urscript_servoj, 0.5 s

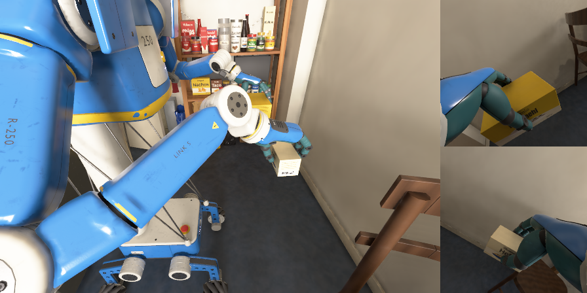R joints -3 50 -23 139 14 -62 57, 450 -165 821, 23 25 -94, 97 0 24, 45, tips 15 17 124, 21 76 125, 4 77 125. L joints -8 49 -16 139 20 -59 50, 448 205 817, 23 -27 -94, -97 0 -23, 88, tips 15 4 124, 21 -102 125, 4 -97 126. Torso joints 546. Base. Camera 295 -531 1103, -1 83 -56, 100 -1 -3
servoj([-0.0509, 0.8717, -0.3990, 2.4343, 0.2483, -1.0791, 0.9981]) # right
rq_move(137) # right
set_thumb([0.015, 0.017, 0.124]) # right
set_index([0.021, 0.076, 0.125]) # right
set_middle([0.004, 0.077, 0.125]) # right
servoj([-0.1408, 0.8574, -0.2709, 2.4226, 0.3506, -1.0286, 0.8750]) # left
rq_move(20) # left
set_thumb([0.015, 0.004, 0.124]) # left
set_index([0.021, -0.102, 0.125]) # left
set_middle([0.004, -0.097, 0.126]) # left
set_torso([0.546])
set_base([0.000, 0.000, 0.0000])

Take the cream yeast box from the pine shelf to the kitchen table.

servoj([-0.0613, 0.8799, -0.3903, 2.4351, 0.2545, -1.0670, 0.9986]) # right
rq_move(177) # right
set_thumb([0.017, 0.042, 0.118]) # right
set_index([0.020, 0.060, 0.122]) # right
set_middle([0.004, 0.069, 0.123]) # right
servoj([-0.1354, 0.8534, -0.2752, 2.4325, 0.3432, -1.0431, 0.8785]) # left
rq_move(60) # left
set_thumb([0.017, -0.033, 0.123]) # left
set_index([0.020, -0.084, 0.128]) # left
set_middle([0.004, -0.086, 0.125]) # left
set_base([-0.001, -0.114, 0.0018])
